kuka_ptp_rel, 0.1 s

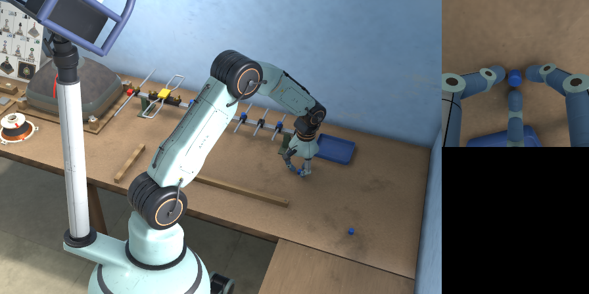R joints 32 30 96 10 44 -75, 432 -271 740, 1 1 -100, 80 60 1, 28, tips 0 -22 146, 19 11 146, -19 11 146. Torso joints 110. Base. Camera -751 -471 1915, 68 28 -68, 38 -92 0

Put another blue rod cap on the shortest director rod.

PTP_REL {A1 0.00, A2 0.04, A3 0.05, A4 0.02, A5 -0.09, A6 -0.02}
GRIP(28.2)
